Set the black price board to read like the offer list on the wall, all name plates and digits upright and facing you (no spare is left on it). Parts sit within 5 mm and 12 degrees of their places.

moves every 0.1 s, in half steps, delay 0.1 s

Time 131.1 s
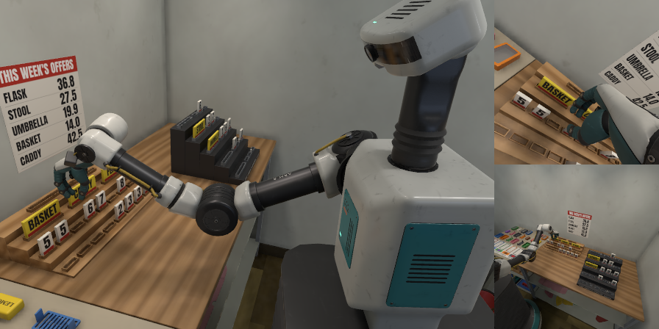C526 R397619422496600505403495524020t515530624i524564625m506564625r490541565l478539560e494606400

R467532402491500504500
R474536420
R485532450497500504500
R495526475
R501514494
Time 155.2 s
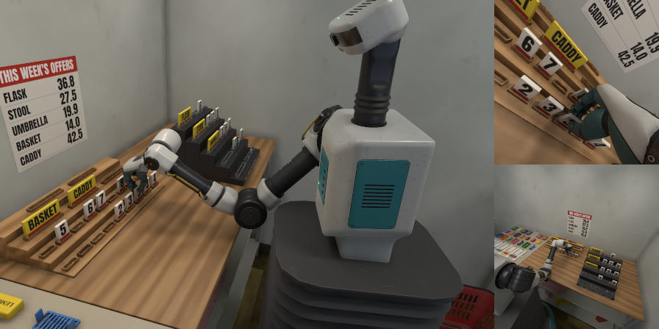C526 R423640472497598519403493524006t515535625i525555626m506555626r490540566l479539559e515631442

R500496498t501513496i499494498m500499498r500500498l500500498
R500486498t502516495i498492498m500497497r500500497
R502470498m500495497r500500497l501500497
R502440502t501513496r500500497
R504416511i498492497r500500497l501500498
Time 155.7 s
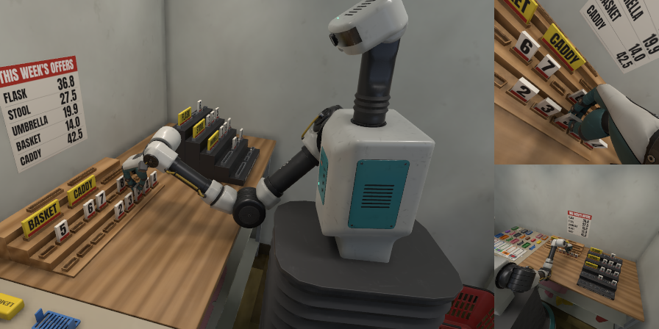C526 R423637473498598519403493524004t515537625i524554627m507556625r490540563l479539557e514631442

R505398529t502513496r500500497l500500498
R507394550
R508400575r500501497l500500498
R511414592502502500500
R514428602r500501498l500501498
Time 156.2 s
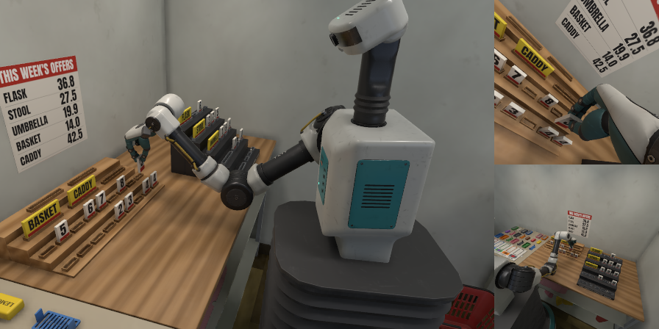C526 R423615484497598519403493524004t514537625i524554626m507556625r490540559l479540554e505622451

R517432607
R519436607r499501499
R521440608502500500500
R523442608r499501499l500501499
R524444610504502503500
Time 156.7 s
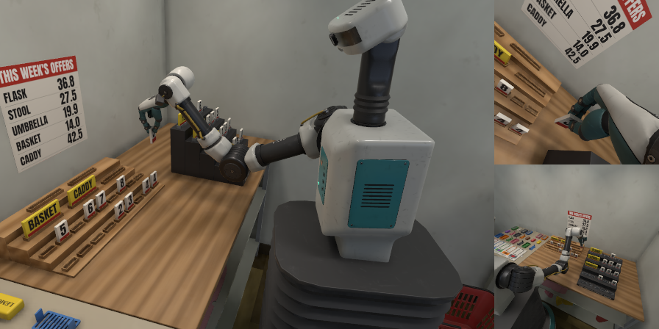C526 R427600511498598520403493524004t514537625i524554626m507556625r490541557l479541552e503611475

R526448611
R528452611t503513495r500501499
R532452614502500502500
R534456612
R542462612501500504500
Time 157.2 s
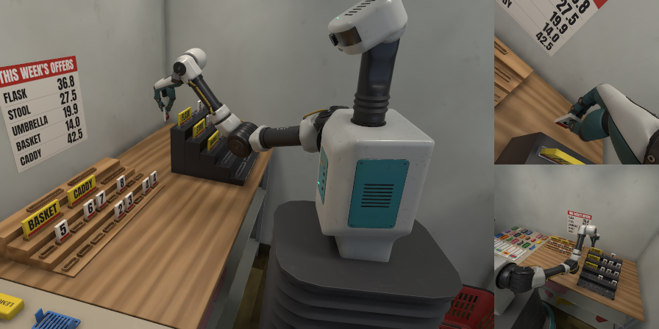C526 R433590536497598521404491525004t514537624i524554626m507556625r490542556l478541551e508599495

R549466607
R564474602498498500500
R577484590
R579506570496498497500
R570526548498498498500
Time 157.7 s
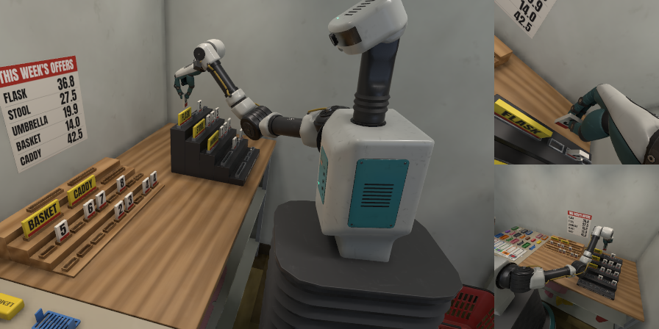C526 R447584564496598520403491524004t514537624i524554626m507556625r490543556l478541551e519588511

R547532523498498498500
R521528506
R505516497t504513496
hold
hold
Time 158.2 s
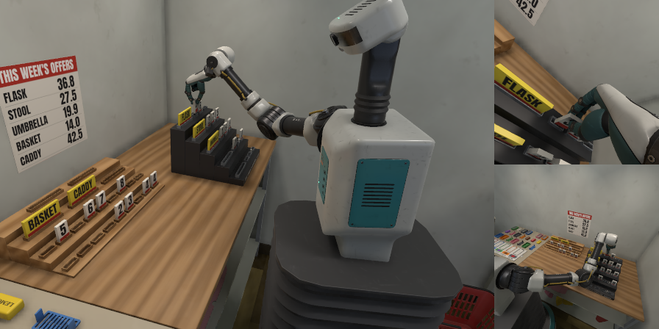C526 R455590569497598519403493523004t515537624i524554626m507556625r490543556l478541551e533590519

hold
R504496499498502500500
R502496498498506502500
R500498498497510504500
R500498498495512505500
R502498498495510505500
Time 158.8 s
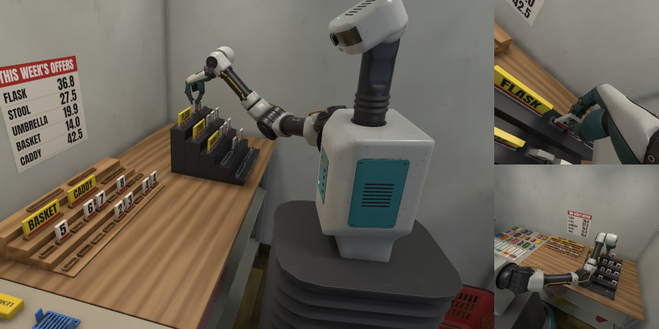C526 R455591569497598517404492527004t515537624i524554626m507556625r490543556l478541551e534590519

R502496498497508504500
R503500496
R503504496
R503510496
R502512498
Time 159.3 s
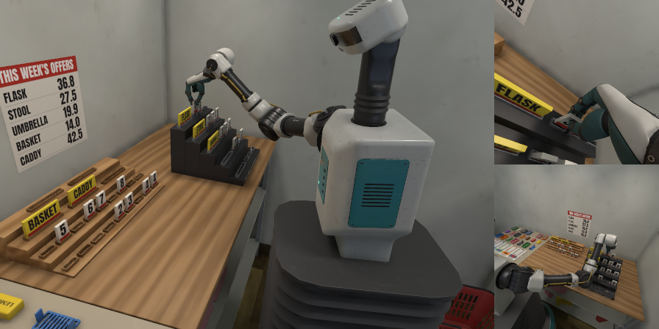C526 R455592569496599515406491532004t515537624i524554626m507556625r490543556l478541551e535591519

R502510498
R503508496
R503504496
hold
hold
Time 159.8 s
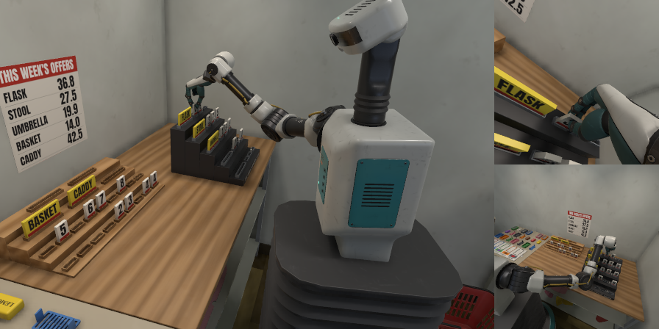C526 R455595569496599515406491532004t515537624i524554626m507556625r490543556l478541551e537592520

hold
R503498496t502507499i499497499m499497499
R503500496t500501500i500499500m500499500
Rt500498500i500502500m500502500
R502498498t500496500i500505500m500504500
R500486498t500493500i500512500m500508500r500499502l500499502
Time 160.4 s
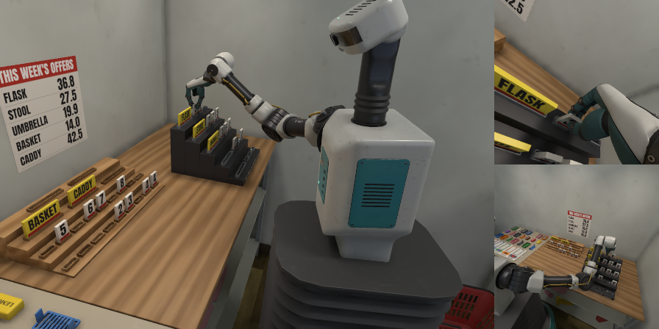C526 R455595569496599515406491532006t515535625i525555627m507557625r490543556l478541551e538592520

R501472496t500494499i499510499m500506500r500497503l500499504
R496456491t500498499i499505499m500503500r500498506l500499503
R489450482i500500499r500499504l501499505
R467454461504500501500
R447468437506498499500i500499500r500500502l501499504
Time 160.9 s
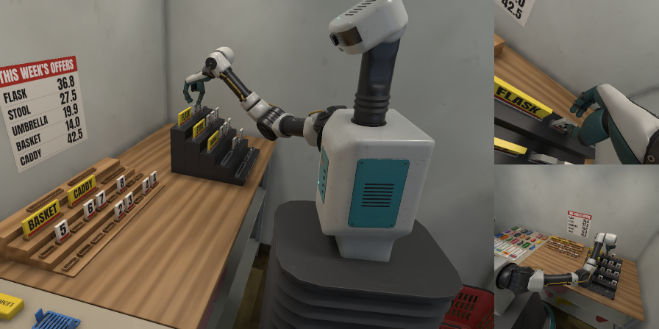C526 R454589568495599515406491532020t515530624i524565625m507564625r490540561l478540555e532591518

R432484416506498499500r500500502l500500502
R429494403506498499500r500500502
R436508397506498499500r500500502
R445518392506498499500r500500502
R453530392507498497500
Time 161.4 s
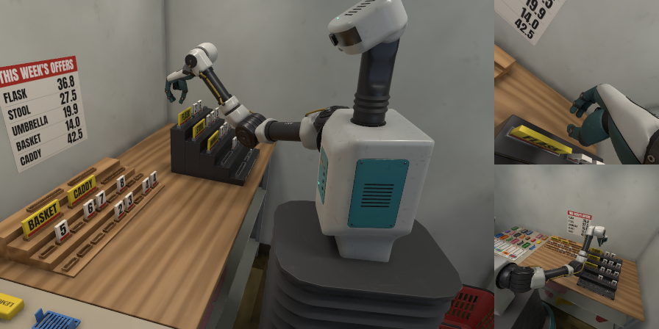C526 R438586549496598520405490530019t515530624i524564625m507564625r490540564l478539559e513595503

R459536391505498497500
R463542391505498497500
R465544392505498497500
R465548394505498497500
R463548393505498497500
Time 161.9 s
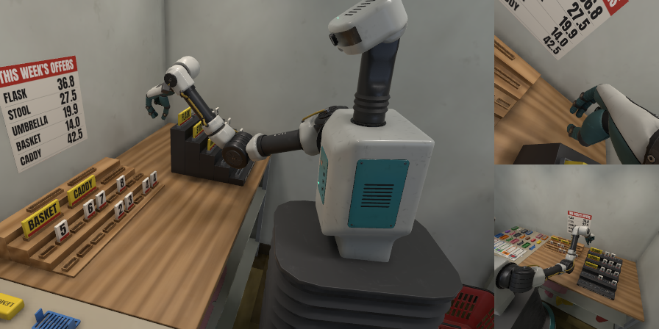C526 R428596523498597524405490528019t515530624i524564625m507564625r490540566l478539559e504606484

R461550395505498497500
R461552395505496497500
R460554397505496497500
R458556399505498497500
R457558402505498497500
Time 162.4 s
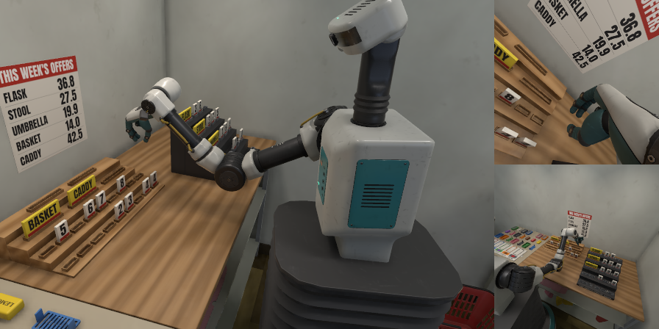C526 R418609498500596528404492526019t515530624i524564625m507564625r490540566l478539559e500613461

R459560405
R466562420504498499500
R475560438
R486550465
R495534485
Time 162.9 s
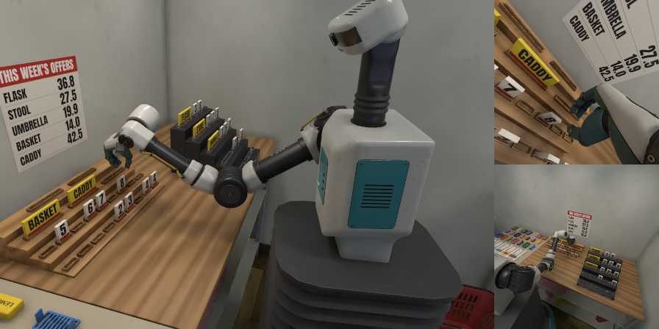C526 R409624478501595531403493524019t515530624i524564625m507564625r490540566l478539559e500616443

R501516496
R502504498
hold
hold
R502506498
